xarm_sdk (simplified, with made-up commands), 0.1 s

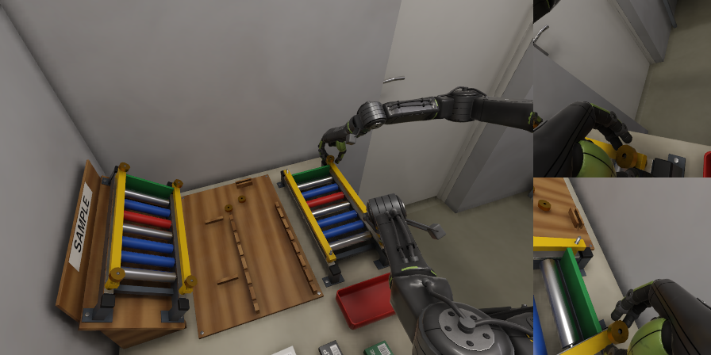R 573 -335 98, 0 -1 -100, 96 -29 0, 29, tips 17 25 124, 26 69 126, 6 68 125, -10 43 57, -22 41 51. L 384 -61 97, 1 0 -100, 22 98 1, 29, tips 15 -25 125, 25 -69 126, 7 -69 125, -10 -43 57, -22 -41 51. Base. Camera 504 471 782, 26 -67 -70, -95 -31 -6
right.set_servo_cartesian([572.9, -335.4, 97.7, -180.0, 0.5, 73.2])
right.set_gripper_position(253)
right.move_thumb(16.7, 24.8, 124.5)
right.move_index(26.2, 68.7, 126.1)
right.move_middle(6.3, 68.1, 125.3)
right.move_ring(-10.2, 42.5, 56.9)
right.move_little(-22.0, 41.2, 51.5)
left.set_servo_cartesian([383.7, -61.1, 96.5, 179.6, 0.3, 167.4])
left.set_gripper_position(256)
left.move_thumb(14.5, -25.1, 124.6)
left.move_index(24.6, -69.3, 125.7)
left.move_middle(6.9, -68.6, 125.2)
left.move_ring(-10.0, -42.5, 56.8)
left.move_little(-21.9, -40.9, 51.4)
base.move(0.0, 0.0, 0.0)

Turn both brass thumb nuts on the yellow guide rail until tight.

right.set_servo_cartesian([574.3, -336.5, 97.4, -179.8, -0.1, 89.6])
right.set_gripper_position(250)
right.move_thumb(16.1, 24.9, 124.5)
right.move_index(24.6, 68.9, 125.1)
right.move_middle(6.3, 67.5, 125.2)
right.move_ring(-10.2, 43.1, 59.6)
right.move_little(-20.9, 38.6, 54.1)
left.set_servo_cartesian([384.6, -61.2, 96.3, 179.5, 0.2, 181.2])
left.set_gripper_position(254)
left.move_thumb(15.0, -24.4, 124.7)
left.move_index(23.6, -68.2, 125.7)
left.move_middle(7.0, -68.5, 125.2)
left.move_ring(-10.1, -40.7, 60.4)
left.move_little(-21.8, -39.9, 55.3)
base.move(-0.2, 0.0, 0.0)
